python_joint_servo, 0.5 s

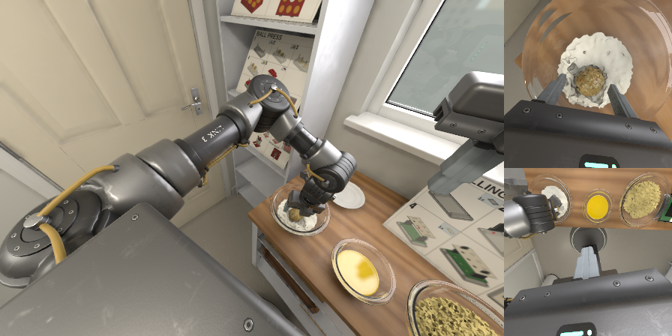R joints 161 10 -122 112 -44 58 -163, 377 -83 470, 0 0 -100, 0 -100 0, 0. L joints 97 1 -120 100 -71 -3 31, 488 90 67, 12 18 -98, 41 -90 -12, 78. Torso joints 726. Base. Head 34 46. Camera 117 46 644, 58 39 -72, 57 -83 0
right.servo_j([2.810, 0.180, -2.131, 1.963, -0.759, 1.014, -2.842])
right.gripper.move(0.000)
left.servo_j([1.693, 0.021, -2.090, 1.737, -1.238, -0.056, 0.539])
left.gripper.move(0.078)
torso.move(0.726)
base.move(0.000, 0.000, 0.000)
head.move(0.601, 0.798)

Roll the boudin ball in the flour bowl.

right.servo_j([2.814, 0.178, -2.132, 1.955, -0.762, 1.023, -2.848])
left.servo_j([1.724, -0.144, -2.196, 1.774, -1.317, -0.177, 1.038])
torso.move(0.724)
head.move(0.599, 0.796)
